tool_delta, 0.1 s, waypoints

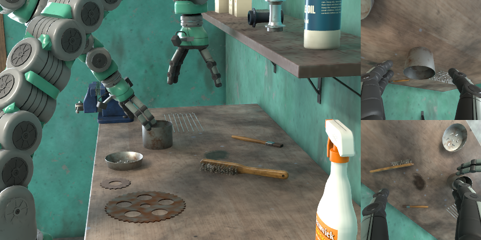R 32 309 1620, 3 100 -2, -82 3 58, 126, tips 0 -75 146, 12 74 146, -12 74 147. L -132 451 1757, 47 84 27, -50 0 87, 114, tips 0 66 146, 12 -65 147, -12 -65 147. Camera 1423, -1 25 97, 100 2 0

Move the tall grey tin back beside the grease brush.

R499501500500500500500t500500500i500500500m500500500 L501498503501498502499t500500500i500500500m500499499
